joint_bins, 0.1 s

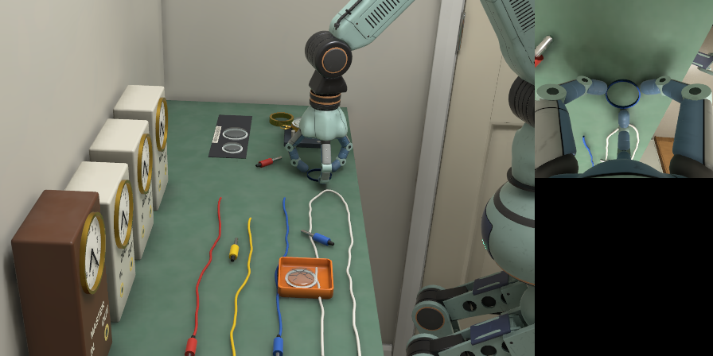R joints -26 14 110 -7 45 -140, 382 193 5, 0 0 -100, -99 16 0, 52, tips 0 -34 135, 29 16 135, -29 17 135. Torso joints 152. Base. Camera 138 1488 678, 23 -86 -46, -96 -28 3

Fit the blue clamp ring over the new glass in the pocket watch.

128 129 128 128 127 128 94 128 128 128 128 128 128 128 128 128 128 128 128 128
